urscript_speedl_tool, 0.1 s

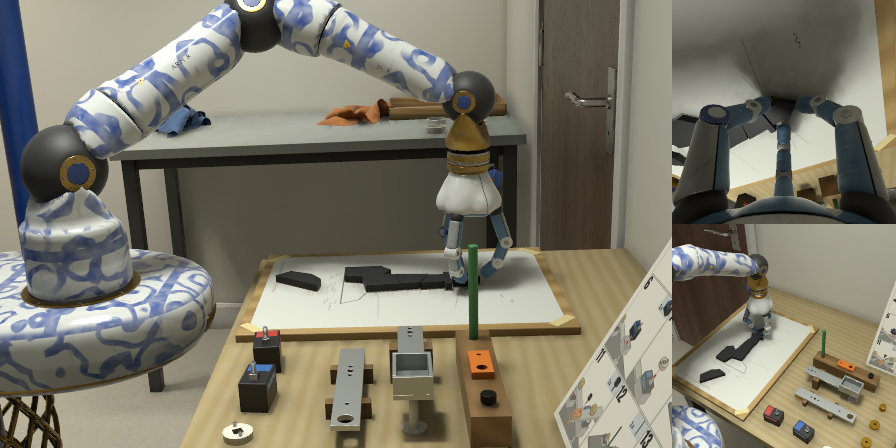R 173 429 1191, -1 100 1, 44 1 -90, 34, tips 0 -26 146, 21 12 146, -21 12 146. Base. Camera 454, -1 28 96, 100 5 0

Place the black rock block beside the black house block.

speedl(in_tool([-0.072, -0.042, -0.112, 0.00, 0.00, -0.48]), a=5)
rq_move(187)
set_thumb([0.000, -0.013, 0.006])
set_index([0.000, 0.000, 0.000])
set_middle([0.000, 0.000, 0.000])
set_base([0.000, 0.000, 0.00])
